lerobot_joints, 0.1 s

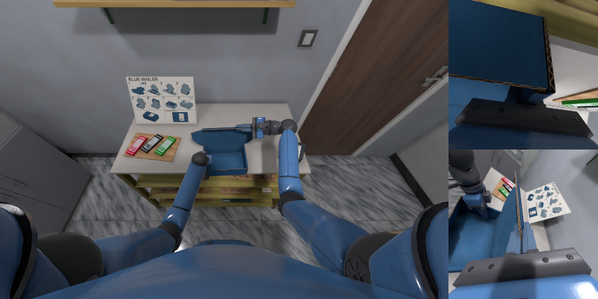R joints 6 24 83 67 -84 59, 643 -74 1042, 32 89 -34, 67 4 74, 6. L joints -16 8 87 -11 -64 21, 594 113 827, 54 3 -84, -5 100 0, 13. Torso joints 713. Base. Head 0 55. Camera 101 0 1628, 57 0 -82, 0 -100 0
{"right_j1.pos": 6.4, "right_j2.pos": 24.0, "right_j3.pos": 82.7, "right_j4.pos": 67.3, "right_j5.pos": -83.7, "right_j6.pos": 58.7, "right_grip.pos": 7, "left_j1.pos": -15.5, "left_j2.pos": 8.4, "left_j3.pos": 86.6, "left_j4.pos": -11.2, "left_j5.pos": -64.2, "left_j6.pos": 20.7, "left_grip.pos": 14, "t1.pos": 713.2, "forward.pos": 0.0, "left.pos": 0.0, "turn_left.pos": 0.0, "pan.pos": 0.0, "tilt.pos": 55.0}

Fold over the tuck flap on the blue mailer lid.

{"right_j1.pos": 6.7, "right_j2.pos": 21.4, "right_j3.pos": 83.3, "right_j4.pos": 70.6, "right_j5.pos": -79.2, "right_j6.pos": 47.4, "right_grip.pos": 0, "left_j1.pos": -15.4, "left_j2.pos": 8.5, "left_j3.pos": 86.2, "left_j4.pos": -11.1, "left_j5.pos": -64.0, "left_j6.pos": 20.4, "left_grip.pos": 9, "t1.pos": 712.9, "forward.pos": -0.1, "left.pos": 0.0, "turn_left.pos": 0.0, "pan.pos": 0.1, "tilt.pos": 55.0}
